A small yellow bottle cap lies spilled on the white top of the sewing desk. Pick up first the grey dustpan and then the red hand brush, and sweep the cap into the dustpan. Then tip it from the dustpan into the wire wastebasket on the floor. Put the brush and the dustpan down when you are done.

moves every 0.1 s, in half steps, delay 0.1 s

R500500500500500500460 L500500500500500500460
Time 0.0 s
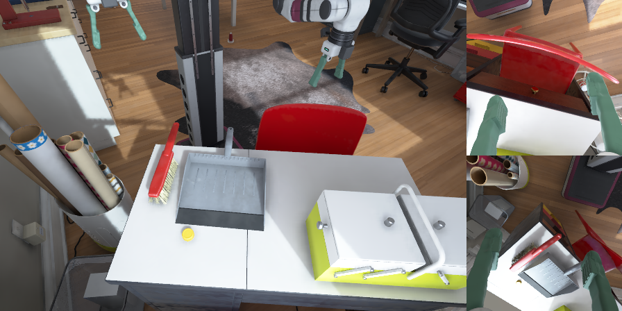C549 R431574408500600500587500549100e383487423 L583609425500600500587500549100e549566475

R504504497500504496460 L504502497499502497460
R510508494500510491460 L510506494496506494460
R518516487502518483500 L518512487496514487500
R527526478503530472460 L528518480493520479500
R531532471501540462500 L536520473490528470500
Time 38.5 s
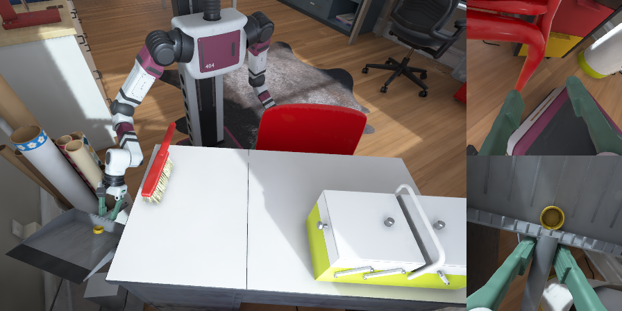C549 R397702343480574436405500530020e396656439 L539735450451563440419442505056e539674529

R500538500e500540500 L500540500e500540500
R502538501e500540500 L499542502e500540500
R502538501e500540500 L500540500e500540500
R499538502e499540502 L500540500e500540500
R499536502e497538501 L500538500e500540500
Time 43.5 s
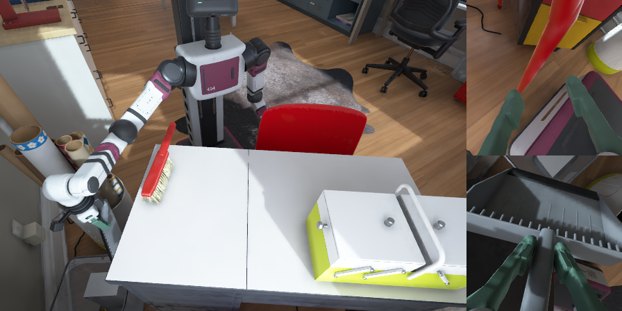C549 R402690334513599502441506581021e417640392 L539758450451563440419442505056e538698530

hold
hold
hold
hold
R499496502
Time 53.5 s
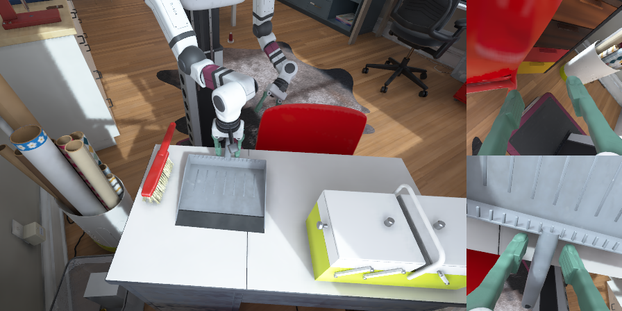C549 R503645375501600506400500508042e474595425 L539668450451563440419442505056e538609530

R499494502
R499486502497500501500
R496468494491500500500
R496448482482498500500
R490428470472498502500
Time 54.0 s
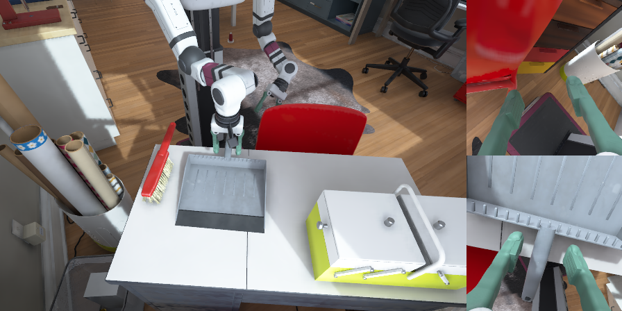C549 R502638373501600499400501507056e474595427 L539668450451563440419441505056e538609530

R481414459465500503500
R473414455463502502500
R472422457464502504500
R476440468473502504500
R484458478480502503500
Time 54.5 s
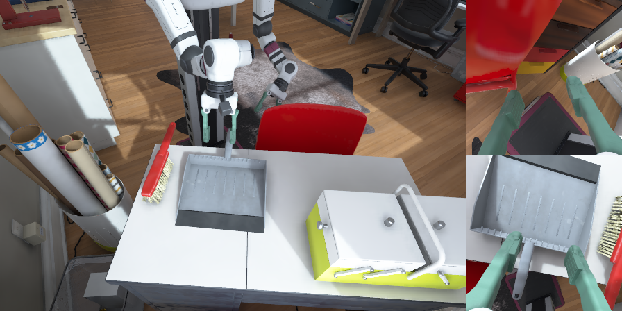C549 R496617363498595468400501508056e475595427 L539668450451563440419441505056e538609530

R490478488
hold
R498498499
hold
hold
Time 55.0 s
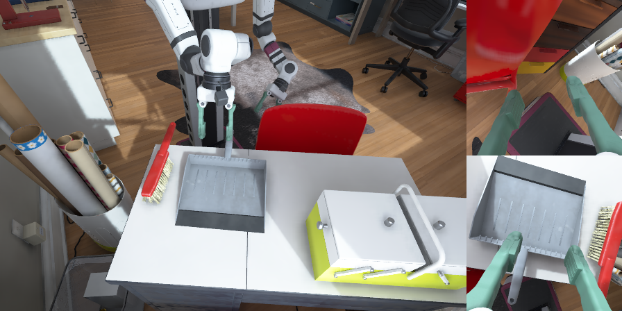C549 R494614361497593464400500509056e475595427 L539668450451563440419442505056e538609530

hold
hold
hold
hold
hold
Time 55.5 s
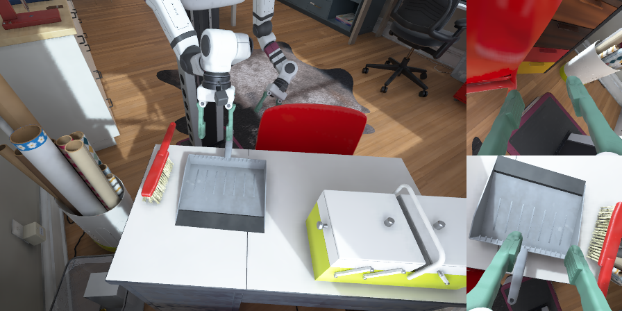C549 R494614361497593464400500509056e475595427 L539668450451563440419442505056e538609530

hold
hold
hold
hold
hold
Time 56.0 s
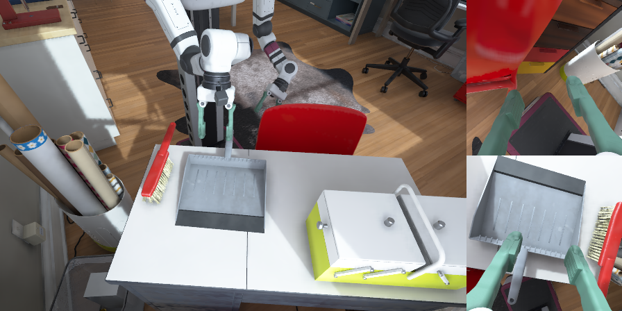C549 R494614361497593464400500509056e475595427 L539668450451563440419442505056e538609530

hold
hold
hold
hold
hold
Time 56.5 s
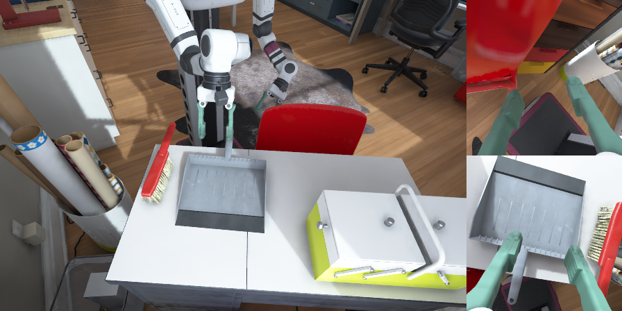C549 R494614361497593464400500509056e475595427 L539668450451563440419442505056e538609530

done
